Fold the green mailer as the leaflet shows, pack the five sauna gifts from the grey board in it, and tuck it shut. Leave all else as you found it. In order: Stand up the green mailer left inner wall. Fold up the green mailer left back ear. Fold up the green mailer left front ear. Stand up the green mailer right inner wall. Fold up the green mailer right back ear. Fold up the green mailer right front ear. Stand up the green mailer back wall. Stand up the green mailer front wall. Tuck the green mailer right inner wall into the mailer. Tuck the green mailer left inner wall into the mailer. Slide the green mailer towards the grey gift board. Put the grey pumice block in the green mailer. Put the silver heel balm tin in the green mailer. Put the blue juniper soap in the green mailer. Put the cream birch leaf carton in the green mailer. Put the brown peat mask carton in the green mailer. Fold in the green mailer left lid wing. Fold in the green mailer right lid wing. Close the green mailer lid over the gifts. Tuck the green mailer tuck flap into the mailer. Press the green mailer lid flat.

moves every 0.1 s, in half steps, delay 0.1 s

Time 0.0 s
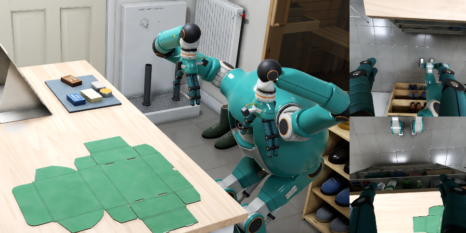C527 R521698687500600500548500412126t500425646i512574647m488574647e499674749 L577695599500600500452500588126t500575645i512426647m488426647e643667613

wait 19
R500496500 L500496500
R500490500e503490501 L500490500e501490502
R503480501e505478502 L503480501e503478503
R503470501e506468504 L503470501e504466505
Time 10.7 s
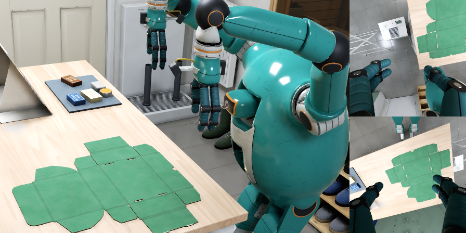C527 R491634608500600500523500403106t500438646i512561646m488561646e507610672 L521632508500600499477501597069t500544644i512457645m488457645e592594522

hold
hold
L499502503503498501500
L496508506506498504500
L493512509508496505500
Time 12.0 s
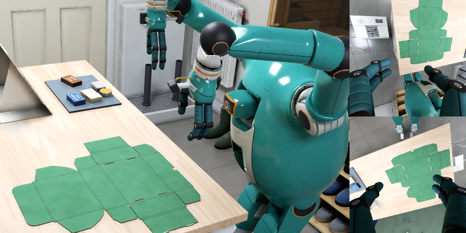C527 R491634608500600500523500403106t500438646i512561646m488561646e507610672 L514640518482594528462468587070t500544644i512457645m488457645e597596518

L474520533547464510500e523514481
L473514529550458509500e526516478
L473514525556454507500e528518477
L470516518561448503500e526520478
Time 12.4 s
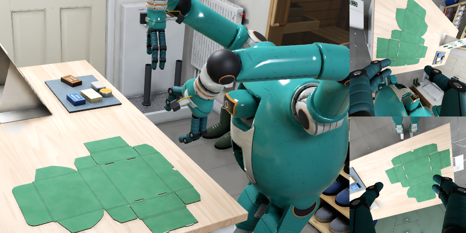C527 R491634608500600500523500403106t500438646i512561646m488561646e507610672 L508644525464579550446439557070t500544644i512457645m488457645e602598514

L468516506563442498500e526522478
L468518495566438493500e528524477
L472526483570434489500e527526475
L478540470574430481500e527528475
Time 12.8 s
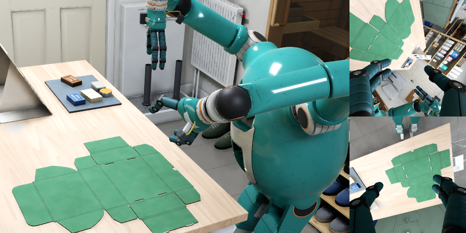C527 R491634608500600500523500403106t500438646i512561646m488561646e507610672 L501647527440552561433426496070t500544644i512457645m488457645e607603509

L485556461577426473500e525530476
L491578454579424466500e522536474
L500596449581422461500
L509608450578424458500
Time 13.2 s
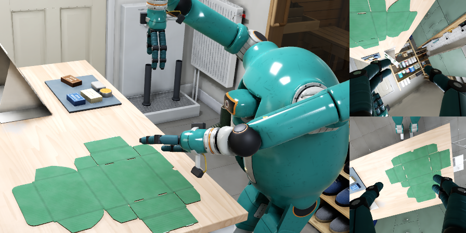C527 R491634608500600500523500403106t500438646i512561646m488561646e507610672 L497657520419534548441456432070t500544644i512457645m488457645e613610504

L511604460571430461500
L502594471564440465500
L493586486556448468500
L487582500549456467500e491596465
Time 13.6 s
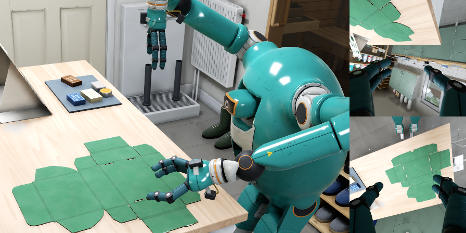C527 R491634608500600500523500403106t500438646i512561646m488561646e507610672 L498681509411541519491525403070t500544644i512457645m488457645e617624496

L487574522541464467500e476588475
L488564543532474467500
L497556555525484463500
L501544566516494462500e453546494
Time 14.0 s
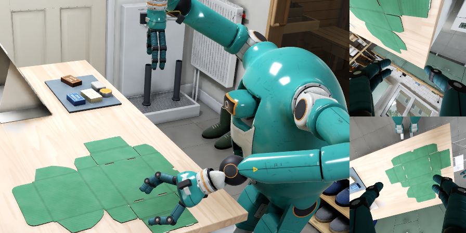C527 R491634608500600500523500403106t500438646i512561646m488561646e507610672 L496699513419558511526552419070t500544644i512457645m488457645e613644490

L507536574509500462500e442534498
L511526579506504464500e441530501
L518526581503508463500e438526504
L520510576497512465500e435516509
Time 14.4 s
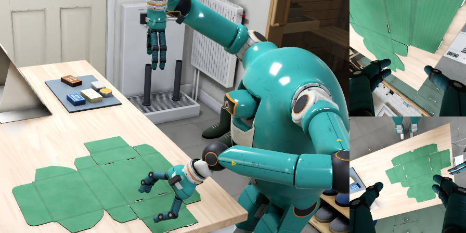C527 R491634608500600500523500403106t500438646i512561646m488561646e507611672 L497707527436575515541551424070t500544644i512457645m488457645e601653489

L528510575496514465500e434514512
L532504569492516467500e435506514
L535496559488516468500e435500516
L535490549485518471500e439496519
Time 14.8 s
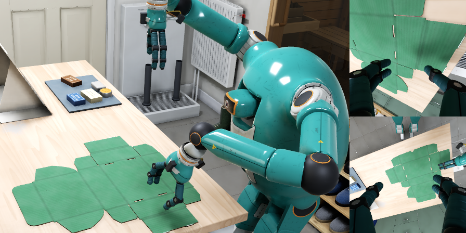C527 R491634608500600500523500403106t500438646i512561646m488561646e507610672 L503710544459589518546538420070t500544644i512457645m488457645e587656492

L535488542484518474500e441492520
L534484534483516477500e446488520
L533484526481516477500e450486521
L529482519482516481500e455484521
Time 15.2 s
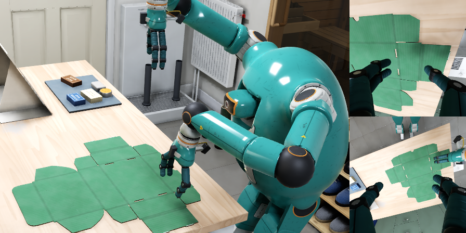C527 R491634608500600500523500403106t500438646i512561646m488561646e507610672 L511708554480597512541519411070t500544644i512457645m488457645e574654496

L525482516481514484500e460484519
L525484510482512485500e465486520
L519480506483510489500e472484517
L517486504486508490500e476488515
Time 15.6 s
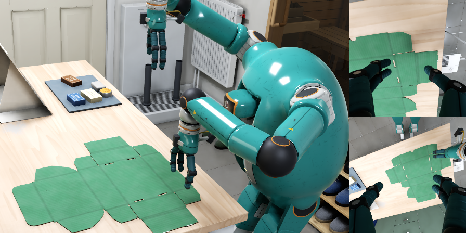C527 R491634608500600500523500403106t500438646i512561646m488561646e507610672 L518704558496600497531498405070t500544644i512457645m488457645e565650500

L512488504488508492500
L509488501492506495500
L506492500494504496500
L504496500
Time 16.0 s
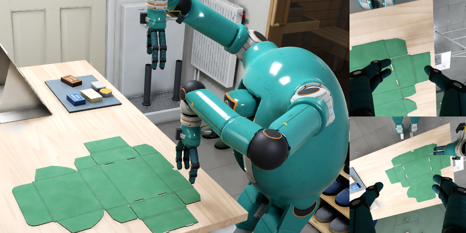C527 R491634608500600500523500403106t500438646i512561646m488561646e507610672 L521701558501599489525489404070t500544644i512457645m488457645e561648503

hold
hold
hold
R497502499
R486514497498500501500
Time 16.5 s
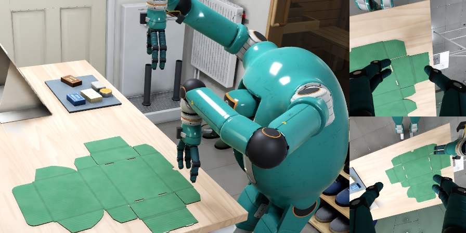C527 R491634608500600500523500403106t500438646i512561646m488561646e507610672 L522700558502599487524487404070t500544644i512457645m488457645e560648503

R468532495493500503500
R449554494489500504500e475544514
R431572492487500505500e470562518
R416590493484500508500e468574523
